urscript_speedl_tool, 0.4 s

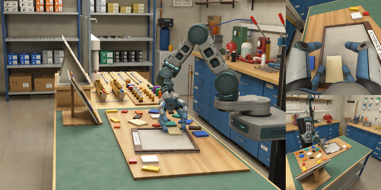R 147 492 1668, 15 66 -74, -67 62 41, 96, tips 0 -59 158, 59 0 157, 0 56 157, -56 0 157. Base. Camera 563, 0 22 98, 100 -1 0

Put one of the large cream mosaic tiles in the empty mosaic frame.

speedl(in_tool([-0.037, -0.031, 0.003, 0.02, 0.00, 0.01]), a=5)
rq_move(98)
set_thumb([0.000, 0.000, 0.000])
set_index([0.000, 0.000, 0.000])
set_middle([0.000, 0.005, 0.000])
set_ring([-0.002, 0.000, 0.000])
set_base([0.000, 0.000, 0.000])
